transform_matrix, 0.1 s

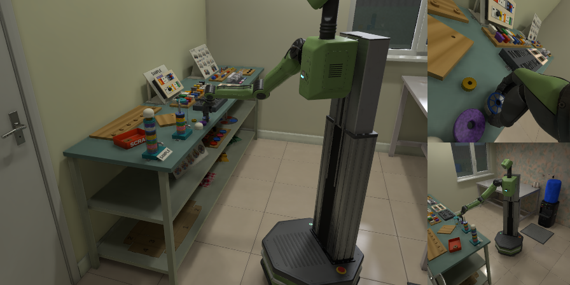R 478 -593 18, -1 0 -100, 0 -100 0, 42, tips 15 15 124, 24 72 125, 6 71 125, -10 40 59. Base. Camera 722 1327 741, -13 -90 -42, -99 16 -2
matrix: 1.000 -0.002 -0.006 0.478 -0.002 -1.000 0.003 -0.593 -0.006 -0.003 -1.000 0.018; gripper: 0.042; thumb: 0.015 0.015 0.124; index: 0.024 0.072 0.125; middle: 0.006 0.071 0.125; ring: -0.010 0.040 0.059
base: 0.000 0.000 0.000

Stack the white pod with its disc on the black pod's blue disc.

matrix: 0.999 -0.037 -0.006 0.482 -0.037 -0.999 0.003 -0.591 -0.006 -0.003 -1.000 0.041; gripper: 0.027; thumb: 0.016 0.027 0.123; index: 0.023 0.066 0.124; middle: 0.006 0.065 0.123; ring: -0.010 0.041 0.057
